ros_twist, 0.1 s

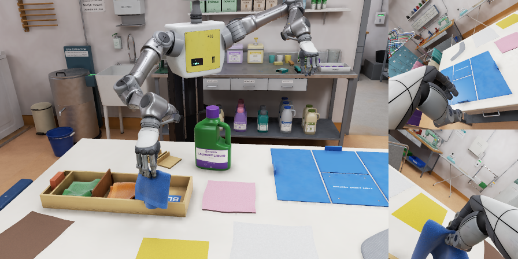R 791 -581 205, 11 -8 -99, 80 -59 14, 3, tips 16 35 135, 24 54 136, 6 55 136, -11 52 132. L 542 338 363, 0 0 -100, -97 26 0, 30, tips 15 -28 134, 24 -73 136, 6 -74 135, -11 -74 131. Base. Camera 1666 -870 746, -82 42 -40, 47 88 -4

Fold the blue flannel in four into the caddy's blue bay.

right_twist: {linear: {x: 0.051, y: -0.040, z: -0.136}, angular: {x: 0.00, y: 0.00, z: 0.00}}
right_gripper: {position: 0.000}
right_thumb: {thumb_x: 0.000, thumb_y: 0.000, thumb_z: 0.000}
right_index: {index_x: 0.000, index_y: 0.000, index_z: 0.000}
right_middle: {middle_x: 0.000, middle_y: 0.000, middle_z: 0.000}
right_ring: {ring_x: 0.000, ring_y: 0.000, ring_z: 0.000}
left_twist: {linear: {x: 0.000, y: 0.000, z: 0.000}, angular: {x: 0.00, y: 0.00, z: 0.00}}
left_gripper: {position: 0.030}
left_thumb: {thumb_x: 0.000, thumb_y: 0.000, thumb_z: 0.000}
left_index: {index_x: 0.000, index_y: 0.000, index_z: 0.000}
left_middle: {middle_x: 0.000, middle_y: 0.000, middle_z: 0.000}
left_ring: {ring_x: 0.000, ring_y: 0.000, ring_z: 0.000}
cmd_vel: {linear: {x: 0.000, y: 0.000}, angular: {z: 0.00}}
